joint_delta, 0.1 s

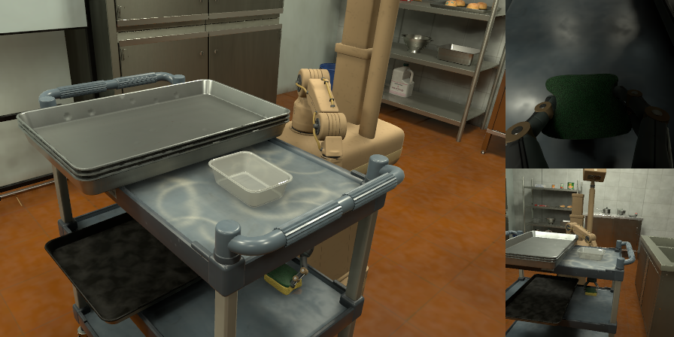R joints -54 96 76 73 -50 93, 393 238 558, 74 2 -67, 3 -100 0, 64, tips 0 -44 122, 10 34 123, -10 35 123. Torso joints 327. Camera 1107 862 1343, -61 -65 -45, -74 67 5

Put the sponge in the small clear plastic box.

R488530391588536377486t500506501i500495500m500495500
